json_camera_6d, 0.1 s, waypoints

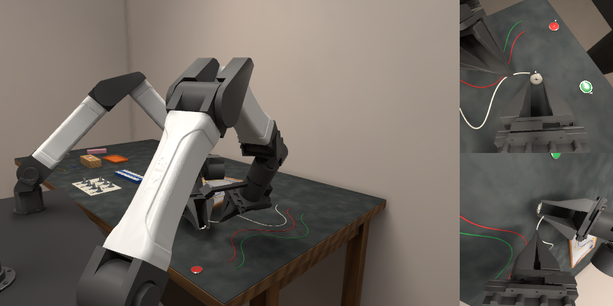R -18 163 819, -32 73 60, -41 -68 61, 0. L -67 180 827, 18 88 -45, -94 1 -35, 24. Camera 394, 1 -97 -23
{"right": {"position": [-0.018, 0.163, 0.819], "rotation": [-0.853, 0.051, -0.519, -0.410, -0.679, 0.609], "gripper": 0.000}, "left": {"position": [-0.067, 0.180, 0.827], "rotation": [0.305, -0.484, -0.820, -0.935, 0.009, -0.353], "gripper": 0.024}}

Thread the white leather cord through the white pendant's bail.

{"right": {"position": [-0.019, 0.169, 0.819], "rotation": [-0.851, 0.055, -0.523, -0.416, -0.678, 0.606], "gripper": 0.000}, "left": {"position": [-0.067, 0.180, 0.827], "rotation": [0.300, -0.479, -0.825, -0.937, 0.014, -0.349], "gripper": 0.023}}
